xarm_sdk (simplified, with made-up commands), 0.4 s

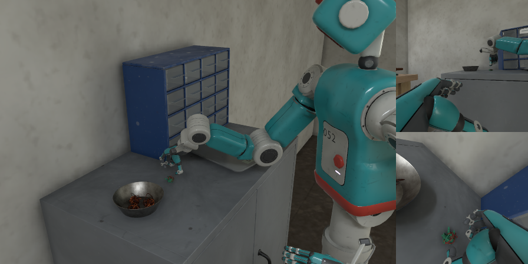R 414 -236 31, 14 9 -99, 54 -84 1, 25, tips 10 7 72, 10 54 73, 4 29 49, -7 27 43, -14 26 39. L 183 87 -26, 19 -89 -43, -90 2 -44, 63, tips 10 8 81, 14 -69 82, 3 -70 83, -8 -70 80, -19 -69 68. Camera 513 593 489, -20 -90 -38, -98 22 -2
right.set_servo_cartesian([413.7, -236.1, 31.0, 179.7, -9.5, 32.9])
right.set_gripper_position(333)
right.move_thumb(10.1, 6.9, 72.2)
right.move_index(10.3, 54.4, 72.5)
right.move_middle(3.7, 28.9, 48.9)
right.move_ring(-6.8, 26.7, 43.4)
right.move_little(-14.4, 26.2, 39.5)
left.set_servo_cartesian([182.8, 87.1, -26.0, -134.3, -52.5, -130.3])
left.set_gripper_position(850)
left.move_thumb(9.9, 7.6, 81.4)
left.move_index(13.9, -69.4, 82.1)
left.move_middle(2.6, -69.7, 82.7)
left.move_ring(-8.3, -70.2, 80.2)
left.move_little(-18.6, -68.6, 67.6)

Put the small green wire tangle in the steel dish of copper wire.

right.set_servo_cartesian([413.9, -235.2, 20.6, 179.7, -9.1, 30.2])
right.set_gripper_position(332)
right.move_thumb(10.1, 6.8, 72.2)
right.move_index(10.1, 54.2, 72.5)
right.move_middle(3.7, 29.0, 49.0)
right.move_ring(-6.9, 26.8, 43.2)
right.move_little(-14.3, 26.2, 39.4)
left.set_servo_cartesian([182.7, 87.1, -26.0, -134.2, -52.4, -130.3])
